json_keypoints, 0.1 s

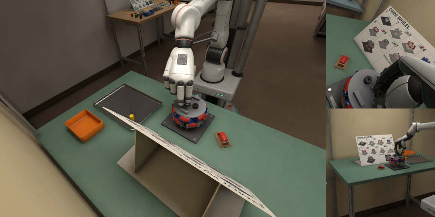R 617 36 125, 0 -1 -100, 94 35 -1, 14, tips 20 49 176, 33 83 177, 9 85 178, -14 60 80, -31 60 72. Camera 1068 231 555, -59 -40 -71, -52 85 -5
{"arm": {"points": [617.4, 36.9, 244.5, 601.1, 30.2, 124.6, 632.8, 42.0, 124.4], "thumb": [19.8, 49.0, 175.9], "index": [33.4, 83.0, 177.4], "middle": [9.1, 85.3, 178.1], "ring": [-14.0, 59.9, 79.7], "little": [-31.1, 59.6, 72.0]}}

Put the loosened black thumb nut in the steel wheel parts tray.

{"arm": {"points": [617.0, 37.2, 247.9, 607.0, 33.4, 128.0, 625.7, 40.3, 127.9], "thumb": [20.8, 62.0, 171.9], "index": [32.5, 79.0, 176.1], "middle": [8.3, 76.9, 174.6], "ring": [-14.6, 60.7, 79.4], "little": [-30.3, 58.9, 72.2]}}
